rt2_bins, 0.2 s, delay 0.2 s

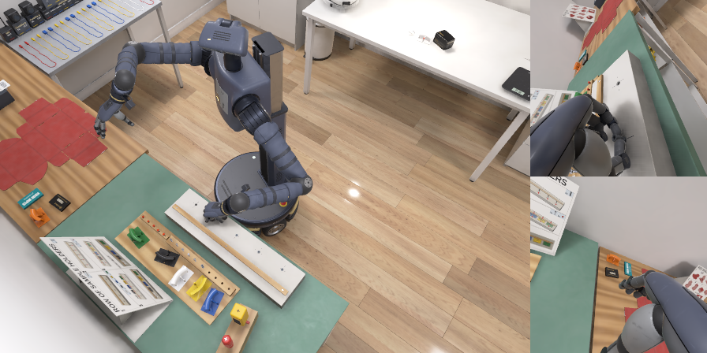R 567 17 334, 0 0 -100, 100 0 0, 96, tips 15 -12 123, 21 106 124, 4 106 125, -13 107 122, -28 104 102. L 370 410 49, 23 8 -97, -61 79 -8, 0, tips 18 -35 106, 19 -55 109, 7 -44 66, -10 -41 59, -22 -41 53. Base. Camera 471 1151 1444, -23 -50 -84, -88 47 -3

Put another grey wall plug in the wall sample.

0 128 128 128 128 128 128 0 128 128 128 128 128 128 128 128 128 128 128 128 128 128 128 128 128 128 128 128 128 229 128 129 128 127 124 128 128 128 132 128 128 130 128 128 130 128 128 128
